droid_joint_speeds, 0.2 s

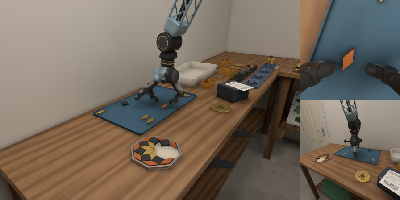R joints 9 51 -7 102 15 24 -29, 726 -165 35, 8 0 -100, 100 3 8, 48, tips 0 -37 160, 30 124 157, 0 35 161, -30 125 157. Torso joints 577. Camera 515 715 445, 28 -87 -41, -96 -30 -2

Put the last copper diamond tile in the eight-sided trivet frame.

[0.00, 0.01, 0.00, -0.01, 0.00, -0.01, 0.00, 0.71, 0.000, 0.000, 0.000, 0.000, 0.000, 0.000, 0.000, -0.016, 0.003, 0.000, 0.000, 0.000, 0.000]
